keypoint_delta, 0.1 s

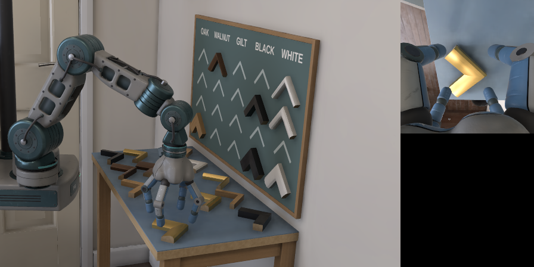R -45 593 1351, -2 100 1, 92 2 -39, 100, tips 0 -59 157, 58 0 158, 0 59 158, -58 0 157. Base. Camera 641, 1 27 96, 100 -5 0

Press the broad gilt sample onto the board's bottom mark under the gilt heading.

R501517500503499498494499501t500500500i500500500m500500500r500500500 B500500500
